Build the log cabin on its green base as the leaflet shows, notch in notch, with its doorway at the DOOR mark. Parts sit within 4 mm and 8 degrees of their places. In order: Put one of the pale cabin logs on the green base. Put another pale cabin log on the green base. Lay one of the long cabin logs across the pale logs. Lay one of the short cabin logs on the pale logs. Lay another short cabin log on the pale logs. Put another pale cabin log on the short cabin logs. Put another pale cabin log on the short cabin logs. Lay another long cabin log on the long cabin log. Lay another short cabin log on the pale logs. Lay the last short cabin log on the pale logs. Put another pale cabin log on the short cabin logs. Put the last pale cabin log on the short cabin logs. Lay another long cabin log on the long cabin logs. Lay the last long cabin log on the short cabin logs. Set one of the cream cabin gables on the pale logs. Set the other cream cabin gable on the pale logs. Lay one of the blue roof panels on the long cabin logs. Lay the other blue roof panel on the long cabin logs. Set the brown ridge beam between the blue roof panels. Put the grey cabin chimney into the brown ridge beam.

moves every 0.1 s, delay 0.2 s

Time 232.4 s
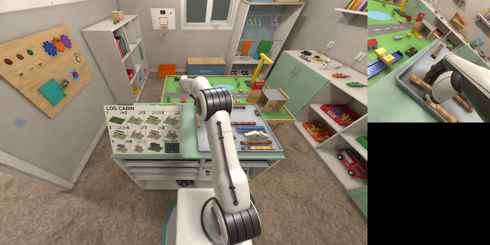C548 R536663435500600499599500516020t521545677i534586679m509586679r486557594l469556585e524561330 E500548

Rt501512496i499495498m499495497r500500496l501500496
Rt501515496i499494498m499494497r500500496
Ri499493498r500500496l501501496
Rm500494498r500500496l501501496
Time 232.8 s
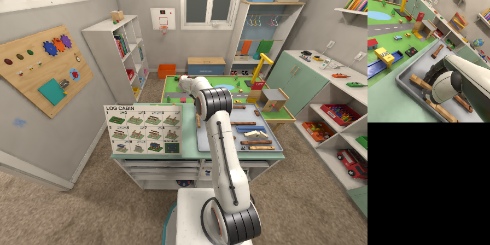C548 R536663435500600499599500516018t521546676i534585678m509585678r486557592l470556583e524561330 E500548

Rr500501496
R501489499r500501496l500501497
R501478499r500501496l500501497
R500468499500499500500
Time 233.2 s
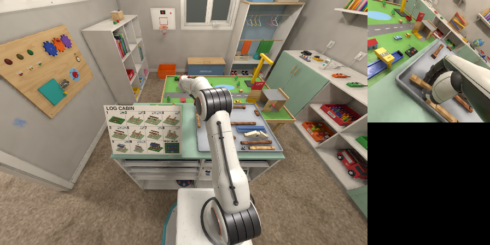C548 R536663435500600499599500516017t521547676i534585678m509585678r486557586l470557578e524561330 E500548

R498466499500497500500r500501497l500501497
R495470499500492500500
R492479497499488500500r499502498l500501498
R489489497500485500500
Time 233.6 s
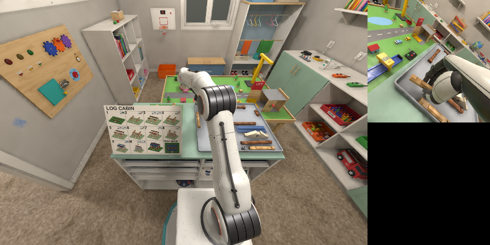C548 R536649435500600500598500519017t521547676i534585678m509585678r486558582l469558574e524557326 E500548

R488494498500483500500
R488496498500482500500r500502499
R488497497501482501500
R488498497501482501500
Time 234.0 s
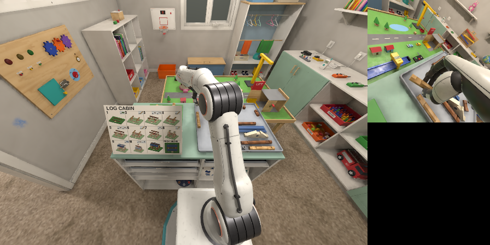C548 R531644434501600499591500542017t521547676i534585678m509585678r486560580l469559573e525551320 E500548

R488498497501482501500
R488499498501482500500
R488498497500483500500
R488498497500482501500
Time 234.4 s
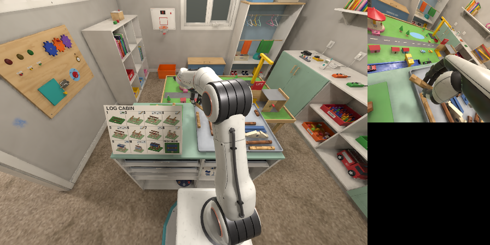C548 R525644434501600499575500566017t521547676i534585678m509585678r486561580l469559572e526545314 E500548

R488498498501482501500
R489499498501483501500
R488498498500483501500
R488498497500482501500
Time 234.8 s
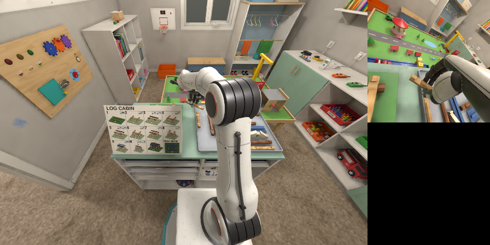C548 R520644433501600499557500582017t521547676i534585678m509585678r486561580l469559572e527542309 E500548

R488498497500482501500
R489498497500482501500
R489499498500482501500
R489499498500482502500
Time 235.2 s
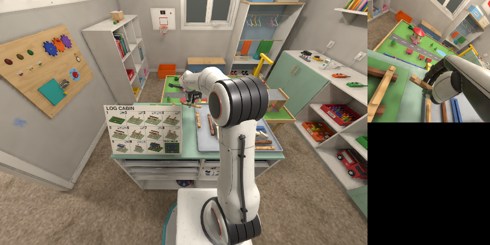C548 R513644432501600499529500596017t521547676i534585678m509585678r486561580l469559572e528540306 E500548

R488498497501482502500
R488497497501482501500
R488498498500482501500
R489499498499483502500
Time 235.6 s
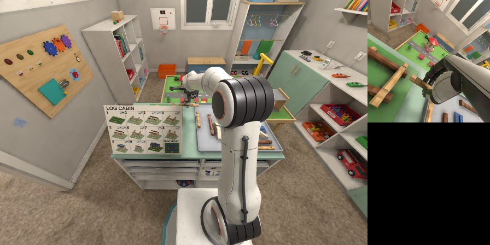C548 R509644432501600500505500600017t521547676i534585678m509585678r486561580l469559572e530539305 E500548

R488499498500483502500
R487498498500482501500
R486498497500482501500
R485498497500482502500
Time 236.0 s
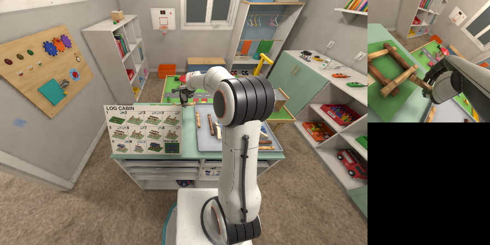C548 R503644431501600500478500598017t521547676i534585678m509585678r486561580l469559572e531539306 E500548

R484499498500482502500
R483499498499482502500
R482498497499482502500
R481498497500482502500
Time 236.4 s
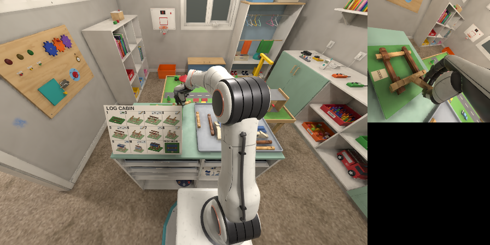C548 R495643431501600500448500586017t521547676i534585678m509585678r486561580l469559572e531541308 E500548

R480498497500482502500
R478498497499482501500
R476498496499482501500
R473498496499482501500
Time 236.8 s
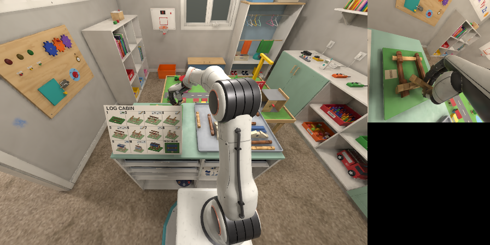C548 R487643430501600501429500571017t521547676i534585678m509585678r486561580l469559572e530544313 E500548

R469498496500482501500
R466498495500483501500
R463498495499482501500
R463498495499482501500
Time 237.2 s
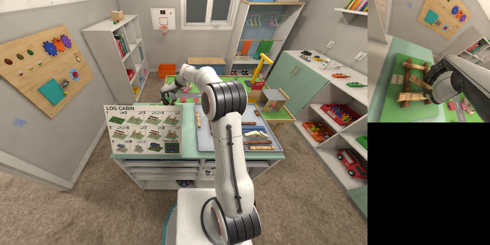C548 R473642429501600501411500545017t521547676i534585678m509585678r486561580l469559572e526550319 E500548

R462498495500482502500
R464499495500483501500
R465501495500484501500
R474509496500488501500
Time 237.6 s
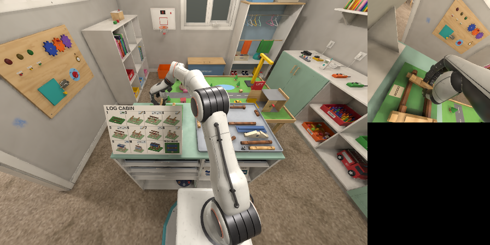C548 R456642427500600501402500519017t521547676i534585678m509585678r486561580l469559572e520558326 E500548

R487517498499493501500
R496514499
R499505499500500501500
R501498499
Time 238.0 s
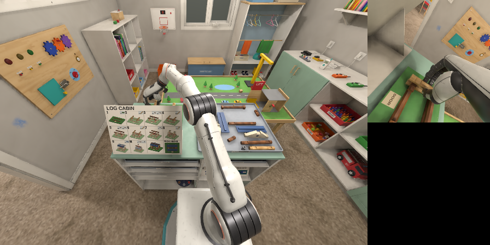C548 R447647426500600500400500503017t521547676i534585678m509585678r486561580l469559572e514569332 E500548

hold
hold
hold
hold
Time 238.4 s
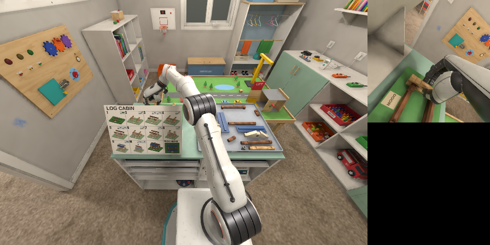C548 R446648426500600500400499503017t521547676i534585678m509585678r486561580l469559572e514569333 E500548

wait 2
R501504499
R501509499
R501510499500499501500
R501508499
hold
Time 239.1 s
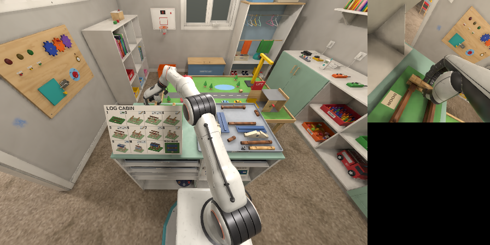C548 R446649426500600500400500503017t521547676i534585678m509585678r486561580l469559572e514570333 E500548

R501500499
hold
hold
Rt501509498i499495499m500495498
